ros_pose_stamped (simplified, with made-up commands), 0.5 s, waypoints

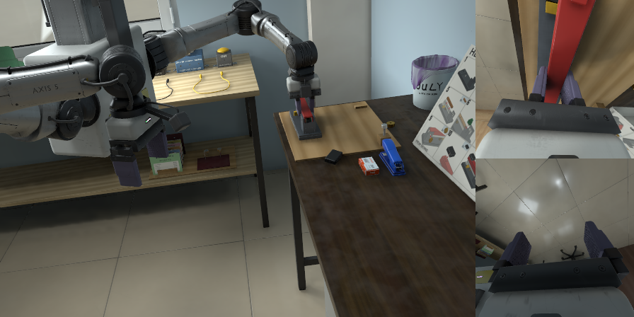R 380 -423 275, 0 0 -100, 0 -100 0, 94. L 502 306 76, 0 0 -100, 93 36 0, 26. Base. Camera 837 -1093 669, -34 82 -46, 94 32 -12
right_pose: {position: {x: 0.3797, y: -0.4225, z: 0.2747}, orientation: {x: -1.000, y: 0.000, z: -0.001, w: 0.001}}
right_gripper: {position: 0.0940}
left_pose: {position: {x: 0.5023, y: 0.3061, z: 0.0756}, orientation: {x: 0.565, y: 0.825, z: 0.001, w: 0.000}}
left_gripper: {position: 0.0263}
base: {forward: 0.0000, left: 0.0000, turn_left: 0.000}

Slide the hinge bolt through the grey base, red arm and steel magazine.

left_pose: {position: {x: 0.5022, y: 0.3061, z: 0.0800}, orientation: {x: 0.565, y: 0.825, z: 0.001, w: -0.001}}
left_gripper: {position: 0.0413}
